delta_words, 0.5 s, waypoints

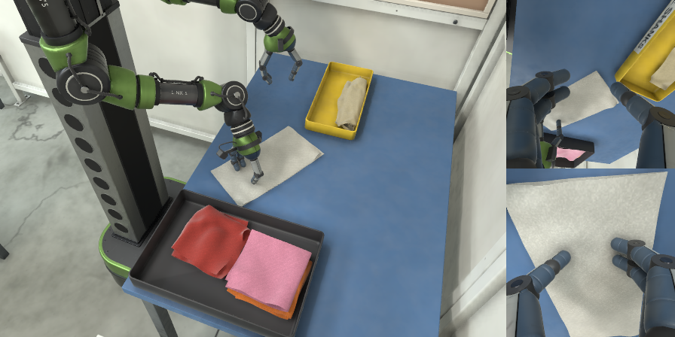R -18 874 746, 0 100 0, -59 0 81, 49, tips 0 -33 146, 12 32 147, -12 34 147. L 82 740 1009, 6 99 -14, 100 -6 4, 49, tips 0 33 146, 12 -33 147, -12 -33 147. Base. Camera 892, 0 75 66, 100 0 0

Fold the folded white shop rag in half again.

R left 9 down 2 away 12 cw 12 open 1t500500500i500502501m500499500 L right 0 close 1t500500500i500499500m500500500 B500500500
